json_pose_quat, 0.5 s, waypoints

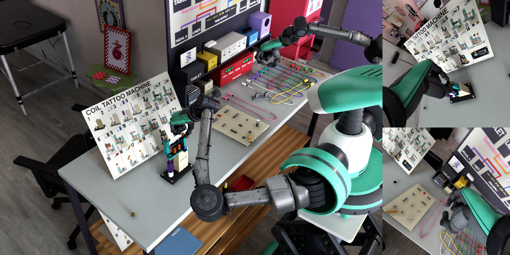R 477 -263 1199, 0 1 -100, 98 18 0, 5, tips 18 33 106, 18 62 108, 7 43 74, -10 40 66, -21 39 60. L 544 196 1085, 4 0 -100, -99 -17 -3, 7, tips 15 -32 125, 16 -62 126, 7 -44 71, -10 -40 65, -22 -39 59. Base. Camera -125 922 1950, 50 -58 -65, -76 -65 0
{"right": {"position": [0.477, -0.263, 1.199], "rotation": [0.002, -0.640, -0.769, -0.002], "gripper": 0.005, "thumb": [0.018, 0.033, 0.106], "index": [0.018, 0.062, 0.108], "middle": [0.007, 0.043, 0.074], "ring": [-0.010, 0.040, 0.066], "little": [-0.021, 0.039, 0.060]}, "left": {"position": [0.544, 0.196, 1.085], "rotation": [0.012, -0.763, 0.646, -0.013], "gripper": 0.007, "thumb": [0.015, -0.032, 0.125], "index": [0.016, -0.062, 0.126], "middle": [0.007, -0.044, 0.071], "ring": [-0.010, -0.040, 0.065], "little": [-0.022, -0.039, 0.059]}, "base": [0.000, 0.000, 0.000]}

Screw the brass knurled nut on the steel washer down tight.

{"right": {"thumb": [0.018, 0.032, 0.106], "index": [0.018, 0.061, 0.108], "middle": [0.007, 0.044, 0.074], "ring": [-0.010, 0.041, 0.065], "little": [-0.021, 0.039, 0.059]}, "left": {"position": [0.545, 0.194, 1.085], "rotation": [0.015, -0.763, 0.646, -0.011], "gripper": 0.003, "thumb": [0.014, -0.036, 0.124], "index": [0.015, -0.059, 0.125], "middle": [0.006, -0.043, 0.074], "ring": [-0.010, -0.041, 0.065], "little": [-0.021, -0.039, 0.060]}}
